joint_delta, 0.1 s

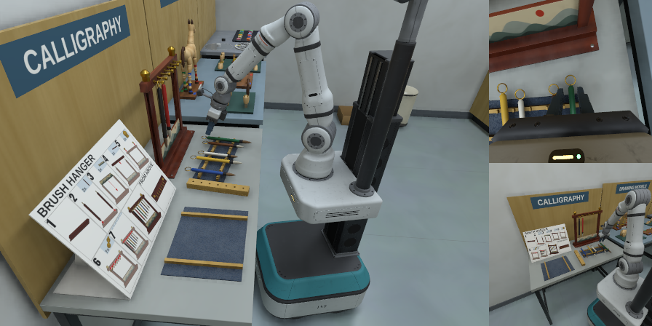R joints 32 11 127 10 23 -21, 460 -228 59, 31 -11 -94, -34 -94 0, 26. Torso joints 328. Base. Camera 507 957 687, -14 -82 -56, -99 16 2

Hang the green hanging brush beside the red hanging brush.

R499514504507482493500 B500500500
